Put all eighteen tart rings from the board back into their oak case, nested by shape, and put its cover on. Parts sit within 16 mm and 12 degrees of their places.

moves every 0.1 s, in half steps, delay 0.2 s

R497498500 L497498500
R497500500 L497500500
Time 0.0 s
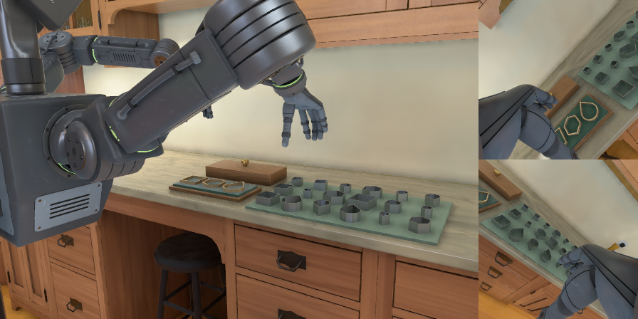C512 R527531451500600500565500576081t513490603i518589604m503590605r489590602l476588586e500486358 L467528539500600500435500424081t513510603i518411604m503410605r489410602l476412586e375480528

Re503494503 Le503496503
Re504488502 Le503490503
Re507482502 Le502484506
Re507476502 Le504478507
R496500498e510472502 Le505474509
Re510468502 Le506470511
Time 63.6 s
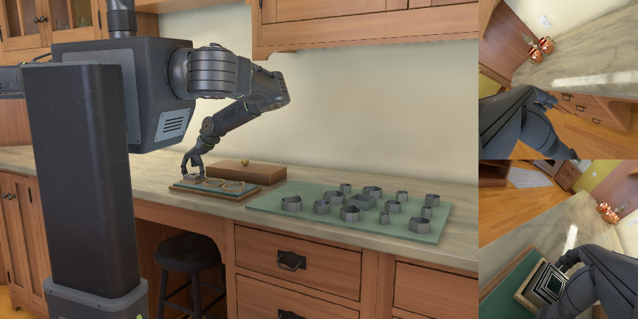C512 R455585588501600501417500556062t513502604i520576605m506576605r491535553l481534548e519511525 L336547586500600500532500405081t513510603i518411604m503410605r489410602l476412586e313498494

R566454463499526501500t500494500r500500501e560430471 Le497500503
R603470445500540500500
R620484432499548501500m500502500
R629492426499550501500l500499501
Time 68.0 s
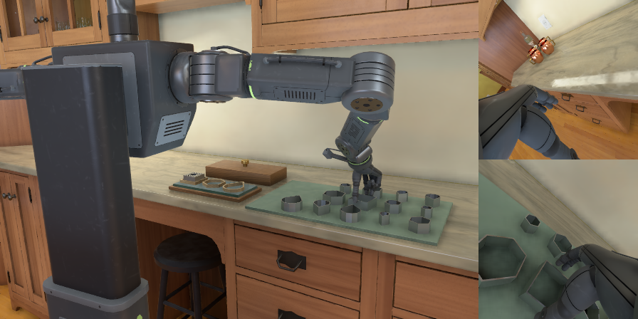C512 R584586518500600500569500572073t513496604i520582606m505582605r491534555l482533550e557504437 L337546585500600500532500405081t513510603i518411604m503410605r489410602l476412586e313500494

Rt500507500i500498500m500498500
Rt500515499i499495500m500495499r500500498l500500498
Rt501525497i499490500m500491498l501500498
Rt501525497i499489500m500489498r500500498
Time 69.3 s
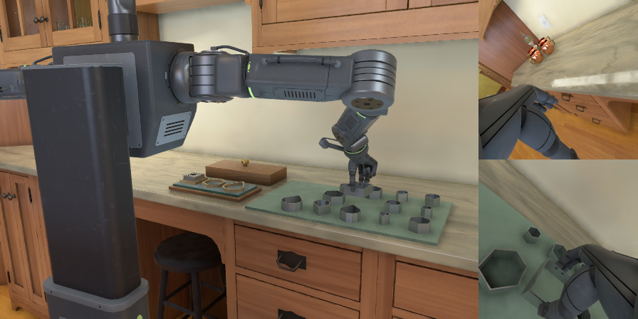C512 R581579520500600500566500575054t513507604i520574605m505574605r492534550l482533545e556502434 L337546585500600500532500405081t513510603i518411604m503410605r489410602l476412586e313500494

R371496569500450500500e516500559
R370498567500450500500
R371498566500450500500r500501499l500501499
R370498565500450500500
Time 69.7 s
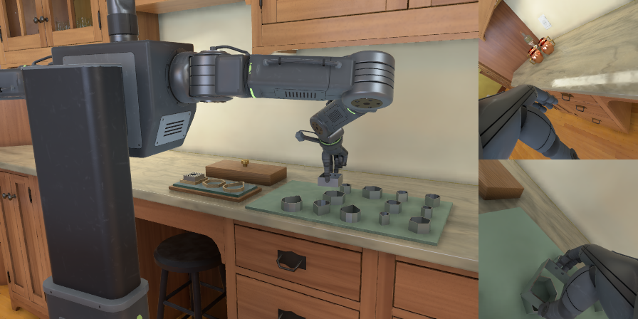C512 R560574531500600500543500590054t513507604i520574605m505574605r492535548l482534543e558503440 L337547585500600500532500405081t513510603i518411604m503410605r489410602l476412586e313500494

R370498565501450501500
R371498566501450501500e501502602
R371500566500450503500
R370498567500450500500
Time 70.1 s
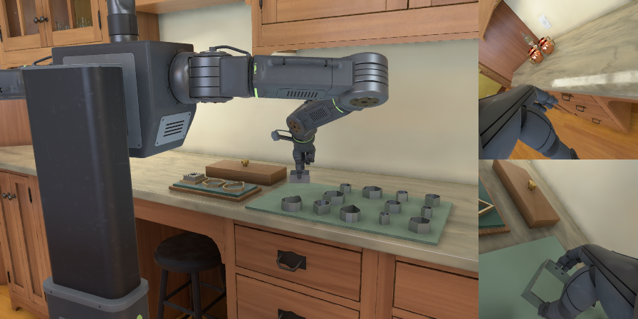C512 R542574541501600500520500598054t513507604i520574605m505574605r492536547l482535542e560503453 L337547585500600500532500405081t513510603i518411604m503410605r489410602l476412586e313500494

R370498565501450501500
R371498566501450501500e475498618
R371498566501450501500e465492623
R371498566501450501500
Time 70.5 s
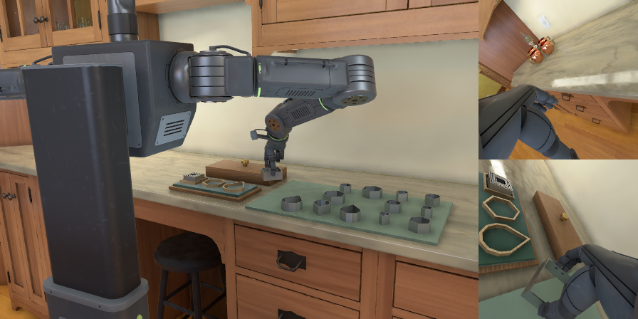C512 R521574552501600500492500600054t513507604i520574605m505574605r492536547l482535542e559504471 L337547585500600500532500405081t513510603i518411604m503410605r489410602l476412586e313500494

R370498565500450500500
R370498565500450500500
R371496566501450501500
R372496567501450501500
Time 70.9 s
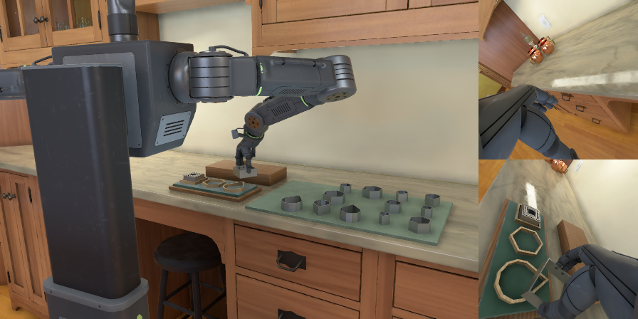C512 R498574565501600500461501592054t513507604i520574605m505574605r492536547l482535542e553502491 L336547586500600500532500405081t513510603i518411604m503410605r489410602l476412586e313500494

R374496566501450501500e411496605
R374496566501452501500e405508597
R382498560501456501500e407520583
R397502552501460501500e416532564 Le501500501
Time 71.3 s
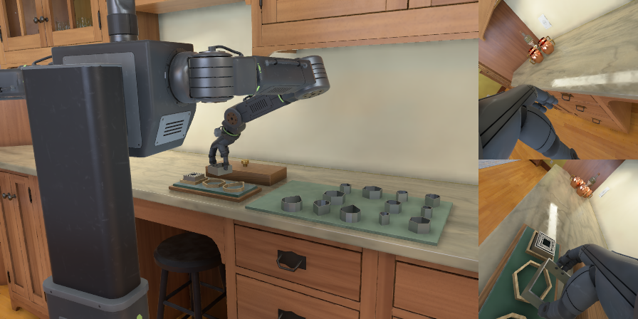C512 R477574576501600499437501577054t513507604i520574605m505574605r492536547l482535542e540502510 L336547586500600500532500405081t513510603i518411604m503410605r489410602l476412586e313500494

R419508540503470503500e428536548
R446516526503478503500e447534530
R469518515
hold
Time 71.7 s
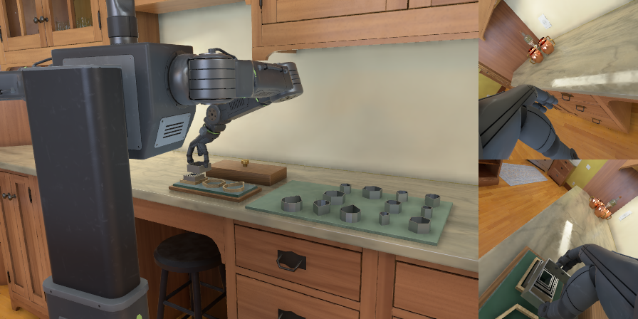C512 R459575585501600499421501561054t513507604i520574605m505574605r492536547l482535542e526506522 L336547586500600500532500405081t513510603i518411604m503410605r489410602l476412586e313500493

hold
hold
Rt503526496m499487498
hold
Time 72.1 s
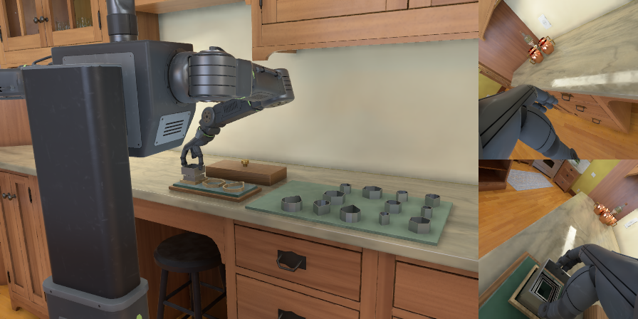C512 R455577588500600500417500556054t513507604i520574605m505574605r492536547l482535542e522509524 L336547586500600500532500405081t513510603i518411604m503410605r489410602l476412586e313499493

hold
hold
hold
R504498496
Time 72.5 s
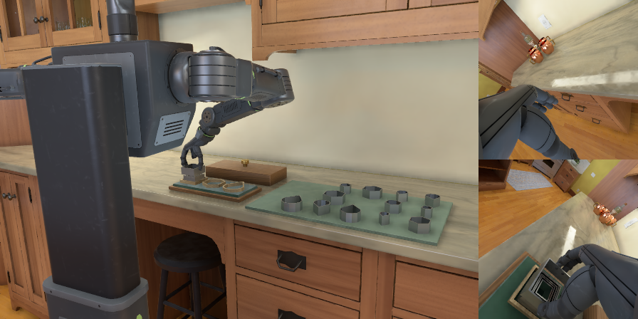C512 R455577588500600500418500557054t514506605i520574605m505573605r492536547l482535542e522509524 L336547586500600500532500405081t513510603i518411604m503410605r489410602l476412586e313499494

hold
Rt500526496
hold
hold
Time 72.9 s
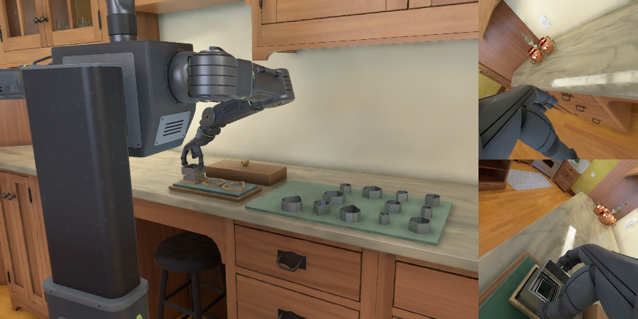C512 R456577588500600500418500557054t514506605i520574605m505573605r492536547l482535542e523509523 L336547586500600500532500405081t513510603i518411604m503410605r489410602l476412586e313499494

R500500497499496499500
R499502499499492499500
R499506499
R500510497
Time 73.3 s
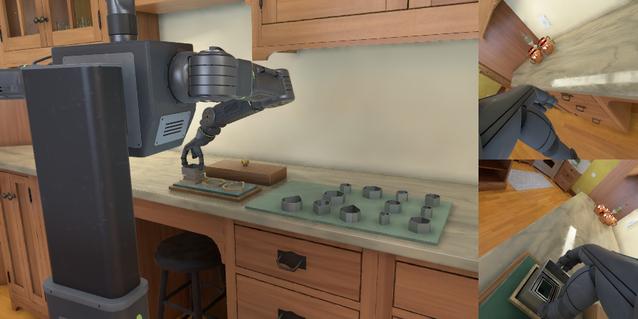C512 R456577588500600500417500556054t513507604i520574605m505573605r492536547l482535542e523509523 L336547586500600500532500405081t513510603i518411604m503410605r489410602l476412586e313499494

R501514499
R500516497
R500514497
R500510497
